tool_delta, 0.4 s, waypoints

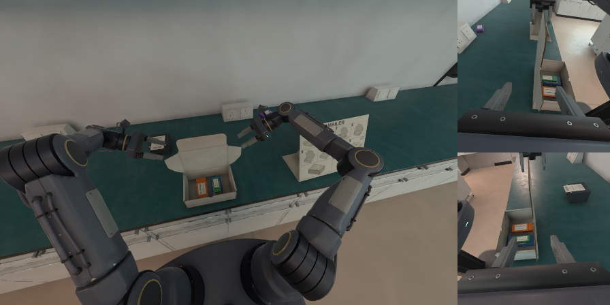R 62 492 511, -82 55 -19, -20 3 98, 61. L -297 494 453, 85 50 16, 20 -3 -98, 80. Base. Camera 741, 0 75 66, 100 0 0

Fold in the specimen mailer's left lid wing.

R500500546500500500479 L500497500 B500500500
